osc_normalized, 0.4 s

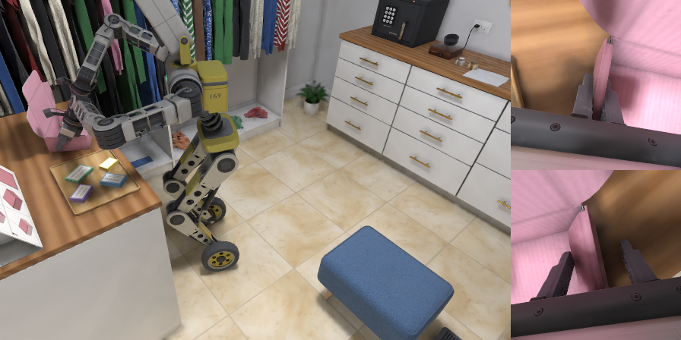R 534 -116 887, 51 -2 -86, -6 -100 -1, 61. L 551 93 878, 57 -3 -82, -4 -100 1, 9. Base. Camera 140 1350 1676, -23 -74 -63, -96 26 4

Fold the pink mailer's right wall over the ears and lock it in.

[0.044, 0.000, -0.018, -0.012, -0.082, -0.013, -0.10, 0.000, 0.000, 0.000, 0.000, 0.000, 0.000, 1.00, 0.000, 0.000, 0.000]
